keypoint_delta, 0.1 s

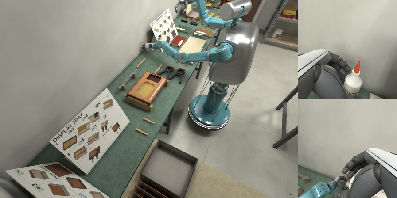R 278 623 1538, -31 64 -70, -94 -10 32, 39, tips 15 19 125, 24 73 126, 6 74 125. L -10 949 1498, -15 62 77, 98 0 19, 60, tips 15 -9 124, 24 -84 125, 7 -84 125. Base. Camera 1011, 0 76 65, 100 -1 0

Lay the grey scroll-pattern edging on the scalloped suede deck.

R500500500504500499496499501t500499500i500500500m500500500 L501493494504500501496500499t500500500i500500500m500500500 B500500500
